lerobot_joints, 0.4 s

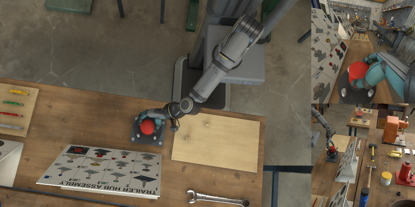R joints 23 16 -10 105 120 -37 -41, 455 -351 128, 53 -26 -80, -43 -90 0, 50, tips 14 8 104, 20 71 105, 5 70 105. Torso joints 503. Base. Camera 606 -317 1172, -23 -1 -97, -8 100 1
{"j1.pos": 22.7, "j2.pos": 15.8, "j3.pos": -9.9, "j4.pos": 104.7, "j5.pos": 120.3, "j6.pos": -36.5, "j7.pos": -40.6, "grip.pos": 62, "thumb_x.pos": 14.1, "thumb_y.pos": 8.1, "thumb_z.pos": 104.2, "index_x.pos": 20.5, "index_y.pos": 70.8, "index_z.pos": 105.4, "middle_x.pos": 4.6, "middle_y.pos": 70.3, "middle_z.pos": 104.7, "t1.pos": 503.0, "forward.pos": 0.0, "left.pos": 0.0, "turn_left.pos": 0.0}

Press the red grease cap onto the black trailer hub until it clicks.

{"j1.pos": 22.9, "j2.pos": 15.6, "j3.pos": -9.6, "j4.pos": 104.3, "j5.pos": 121.1, "j6.pos": -37.1, "j7.pos": -41.7, "grip.pos": 43, "thumb_x.pos": 14.9, "thumb_y.pos": 41.3, "thumb_z.pos": 95.8, "index_x.pos": 19.0, "index_y.pos": 53.1, "index_z.pos": 102.4, "middle_x.pos": 5.4, "middle_y.pos": 54.2, "middle_z.pos": 101.2, "t1.pos": 503.4, "forward.pos": 0.0, "left.pos": 0.0, "turn_left.pos": 0.0}
